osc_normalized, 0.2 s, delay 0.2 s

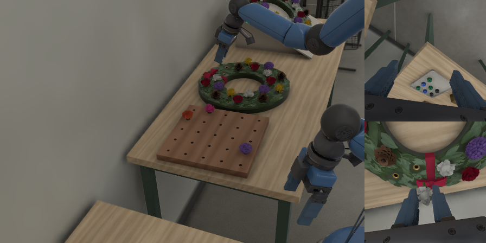R 507 -668 847, 29 -18 -94, 52 85 0, 26. L 454 137 887, 30 0 -95, 0 100 0, 94. Base. Camera 716 800 1618, -2 -81 -58, -99 8 -7

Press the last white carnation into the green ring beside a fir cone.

[-0.056, -0.100, -0.045, 0.009, 0.003, -0.010, 0.49, 0.000, 0.000, 0.000, 0.000, 0.000, 0.000, -1.00, 0.000, 0.000, 0.000]
